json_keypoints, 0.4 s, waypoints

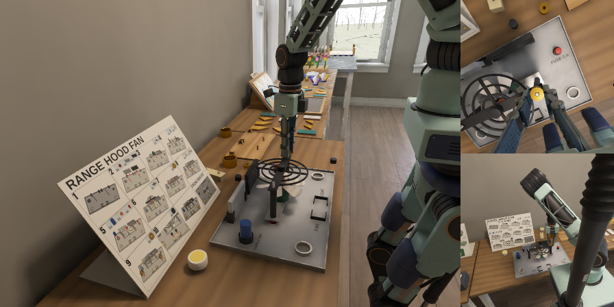R 420 38 148, 0 0 -100, -18 -98 0, 25. Base. Camera 269 857 535, 35 -83 -44, -93 -37 -5
{"arm": {"points": [419.5, 37.9, 267.8, 423.9, 60.0, 147.8, 415.9, 15.9, 147.8]}, "base": [0.0, 0.0, 0.000]}

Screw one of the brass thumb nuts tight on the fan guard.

{"arm": {"points": [420.0, 37.3, 267.8, 425.3, 65.4, 147.8, 415.4, 9.2, 147.8]}, "base": [0.5, -0.1, 0.000]}
